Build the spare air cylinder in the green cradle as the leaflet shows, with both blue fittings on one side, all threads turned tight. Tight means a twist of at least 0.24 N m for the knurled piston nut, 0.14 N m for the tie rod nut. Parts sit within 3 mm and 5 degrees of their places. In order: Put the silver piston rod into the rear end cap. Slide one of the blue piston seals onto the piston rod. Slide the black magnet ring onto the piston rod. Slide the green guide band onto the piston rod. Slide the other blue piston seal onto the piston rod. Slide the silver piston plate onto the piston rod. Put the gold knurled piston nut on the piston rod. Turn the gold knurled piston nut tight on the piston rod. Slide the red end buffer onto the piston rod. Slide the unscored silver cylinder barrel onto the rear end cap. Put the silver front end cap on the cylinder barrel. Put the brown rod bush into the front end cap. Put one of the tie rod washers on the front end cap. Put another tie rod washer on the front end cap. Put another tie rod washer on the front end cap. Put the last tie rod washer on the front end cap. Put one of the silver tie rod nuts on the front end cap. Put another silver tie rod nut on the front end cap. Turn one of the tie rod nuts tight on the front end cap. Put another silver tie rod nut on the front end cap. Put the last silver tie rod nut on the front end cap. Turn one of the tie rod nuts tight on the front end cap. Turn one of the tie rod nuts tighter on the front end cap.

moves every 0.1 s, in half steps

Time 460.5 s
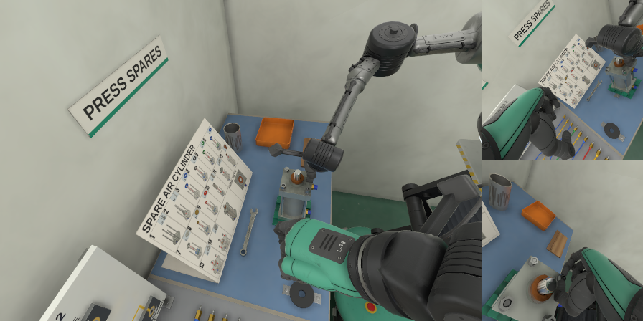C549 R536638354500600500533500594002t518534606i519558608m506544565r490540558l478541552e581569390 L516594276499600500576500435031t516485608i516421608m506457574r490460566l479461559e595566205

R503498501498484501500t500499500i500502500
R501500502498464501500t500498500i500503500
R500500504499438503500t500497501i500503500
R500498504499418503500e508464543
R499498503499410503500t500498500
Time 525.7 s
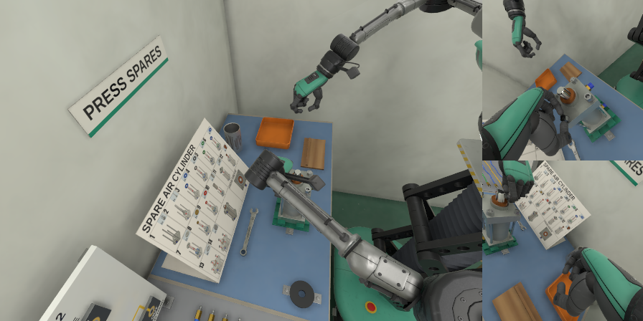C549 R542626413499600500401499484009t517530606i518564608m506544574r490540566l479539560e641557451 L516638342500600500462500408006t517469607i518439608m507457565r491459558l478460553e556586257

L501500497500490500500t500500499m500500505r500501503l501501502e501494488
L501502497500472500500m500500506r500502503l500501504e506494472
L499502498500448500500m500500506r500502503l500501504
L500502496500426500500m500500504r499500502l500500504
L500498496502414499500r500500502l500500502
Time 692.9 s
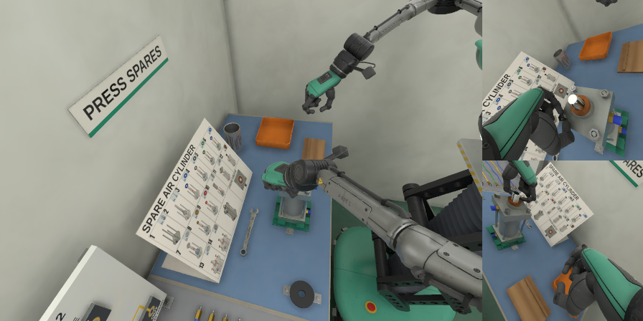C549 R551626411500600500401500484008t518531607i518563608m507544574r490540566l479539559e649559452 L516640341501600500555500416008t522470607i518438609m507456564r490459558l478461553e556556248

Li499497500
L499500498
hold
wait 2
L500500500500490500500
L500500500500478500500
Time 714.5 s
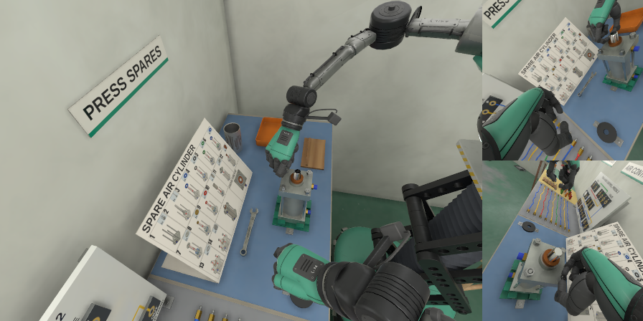C549 R518638360500600500441500420001t517535606i518559608m506543573r490540565l478539558e597568426 L515626280500600500576500435008t518469606i518436608m506457574r490460566l478461560e593564206

R501498502500512500500t503521486i505479485m500500497r500500497
R501500502502530499500t503522485i505477484m500500497r500500497l501501497e501466502
R499500503502542499500t504523485m500500497r500500497
R500500504502546499500m500500497r500500497l500500498
R500502504500536500500t505523484i505477483m500500497r500500497l500500498
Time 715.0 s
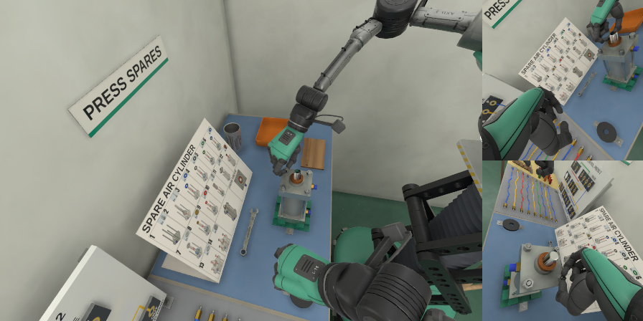C549 R518638360500600500419500441001t515535607i519559609m506543568r490540560l479540555e597561425 L515626280500600500576500435008t518469606i518436608m506457574r490460566l478461560e593564206

R499502503500518500500
Rm500500497r500501497l500501498
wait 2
Rm500501498r499501499l500501499
hold
Rt503513493i503487493m500500499
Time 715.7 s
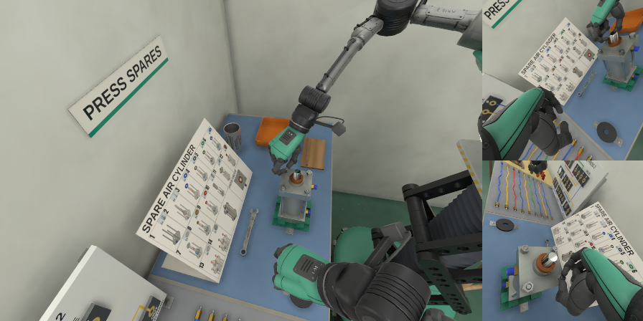C549 R518638360500600500417500444002t515535606i518559608m506544563r490541557l478542552e597559425 L515626280500600500576500435008t518469606i518436608m506457574r490460566l478461560e593564206

Rt499500500i500499500m500499501r501499500l500499501
Rt499499500i498501500
R500502500t499498500i496502500
Rt500497500i499502499
Rt500497500i499503500
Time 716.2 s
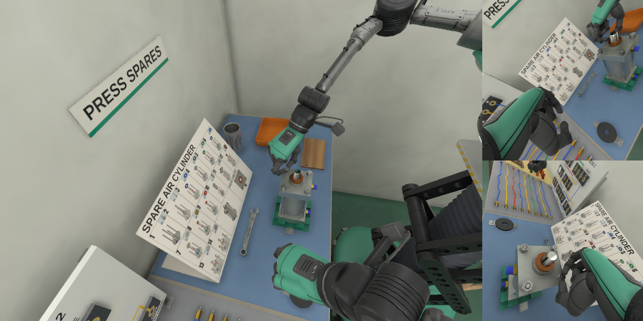C549 R518638360500600500417500445004t515533607i518561609m506543564r491541557l478541552e597559425 L515626280500600500576500435008t518469606i518436608m506457574r490460566l478461560e593564206

Ri499503500m500500501r500500501
Rt501499500m500500505r500498503l500500502
Rt502499500i500501499m500500506r499500505l501498503
Ri500500499m500500506r499500504l501499505
Rm500500505r500500503
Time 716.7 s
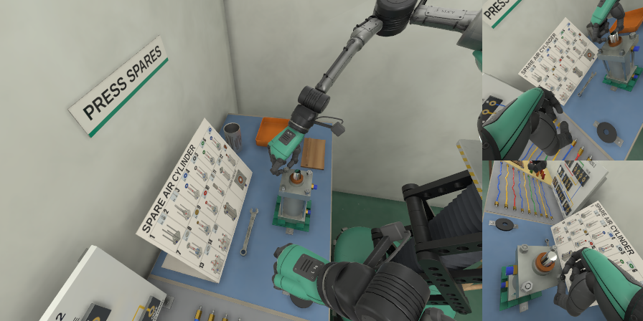C549 R518638360500600500417500445008t517531606i518564608m506543570r490540561l479539556e597559425 L515626280500600500576500435008t518469606i518436608m506457574r490460566l478461560e593564206

Rm500500502r500500502l500500504
Rm500500502r500500502l500500502
R502490499500502500500t500499500i500501500m500501502r500500502e498488496
R502472499500506500500r500500502
R506464499502520499500
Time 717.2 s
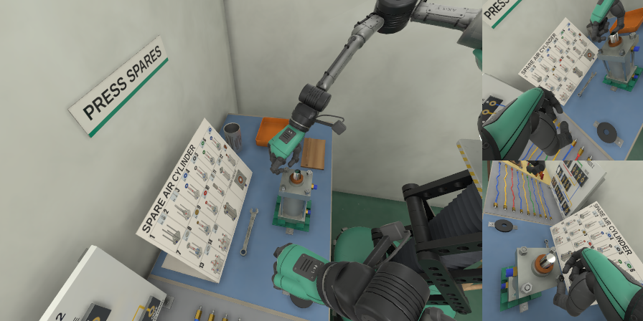C549 R518635360500600500416500446009t517530606i518565608m506544574r490540565l478539559e597557425 L515626280500600500576500435008t518469606i518436608m506457574r490460566l478461560e593563206

R515470499502542499500r500501501
R520474495502556499500
R520474495500564500500
R521478494501566502500e490480480
R523484493502566499500e484482472
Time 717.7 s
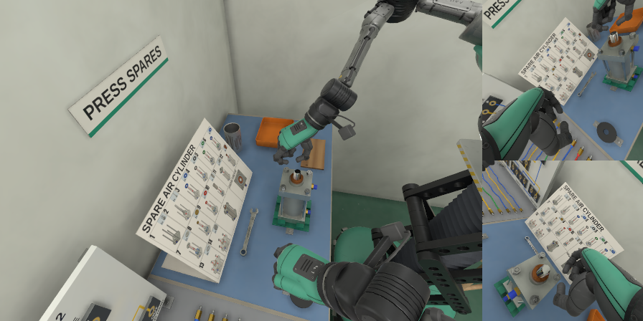C549 R523628359500600500400500494010t517530606i518565608m506544574r490540566l478539559e597549423 L515626280500600500576500435008t518469606i518436608m506457574r490460566l478461560e593564206

R528492493502566499500e480492470
R530498492502566499500e477494462
R531508491501566497500e472500453
R530512492501566497500
R526516494502564499500
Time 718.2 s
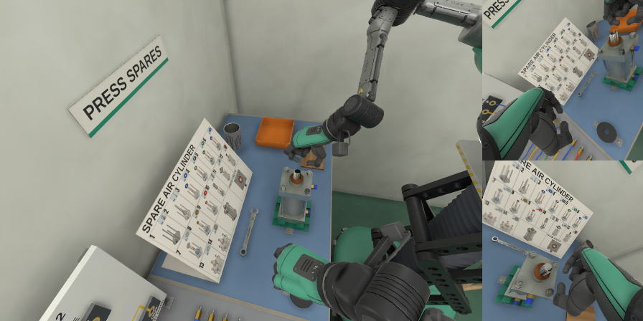C549 R530629357500600500415500553010t517530606i518565608m506544574r490540566l478539559e590549413 L515626280500600500576500435008t518469606i518436608m506457574r490460566l478461560e593565206

R524518495502560499500
R520522495501548497500
R513526496501530497500
R508522498502514499500
R503510501500504500500
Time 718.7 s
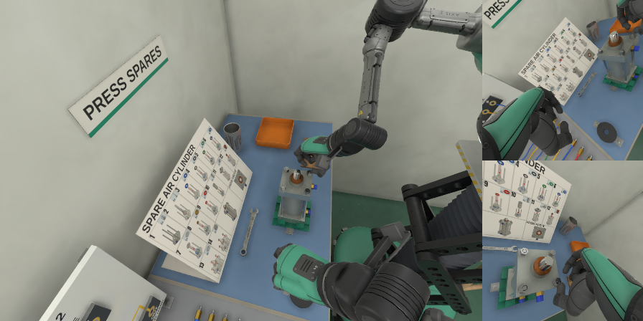C549 R535634356500600501441499580010t517530606i518565608m506544574r490540566l478539559e586555405 L515626280500600500576500435008t518469606i518436608m506457574r490460566l478461560e593564206

hold
hold
hold
R499506498500492500500t500501499i500498499
R501514497500482500500t501504498i501496498m500500498r500500499l500500499e503498505
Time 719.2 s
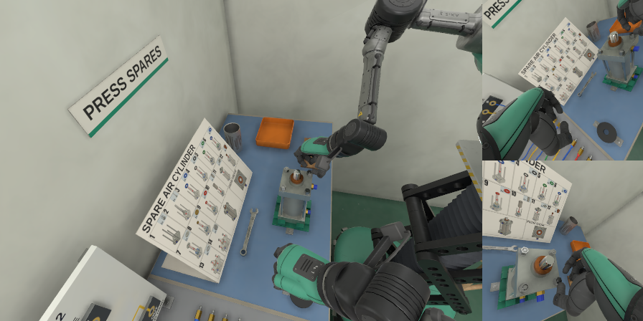C549 R535635356500600500439499579010t517530606i518565608m506544574r490540566l478539559e586555405 L515626280500600500576500435008t518469606i518436608m506457574r490460566l478461560e593564206

R502516499497478499500t500501500i500499500m500499500r500500501l501500500e504494509
R502514499498480501500t500503499i500498499m500500499r500500499l500500499e504496507
R502510499t500498501i499501501m500500501r500500501l500500501e502506508
R500502500500496500500i500501501e502504504 Le500502500
Rt500498501
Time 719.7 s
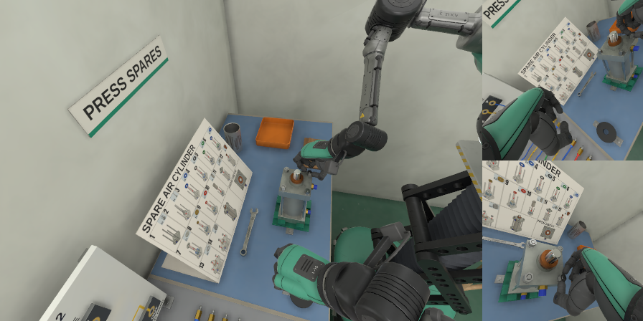C549 R535639355500600500429500570007t517531606i518563608m506543574r490540566l478539559e587555407 L515626280500600500576500435008t518469606i518436608m506457574r490460566l478461560e593565206

Rt500502500i500497500
Rt500505500i500495500
Ri500495500
Rt500499500i501495500
Ri500499500
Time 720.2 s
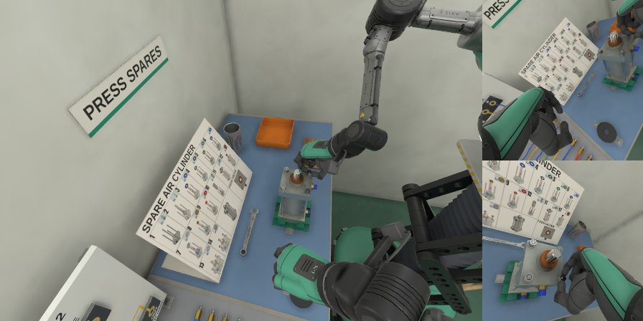C549 R535638355500600500429500570003t517533607i518559608m506543574r490540566l478539560e587555407 L515626280500600500576500435008t518469606i518436608m506457574r490460566l478461560e593564206

Rt501508496i502492495m500500499r500500498l500500499
Rt502517491i503484489m500500497r500500497l501500497
Rt502517491
R499498498500502500500t502517490i503483489m500500497r500500497l501501497
R500500500500512500500t502518490i503482489m500500497r500500497
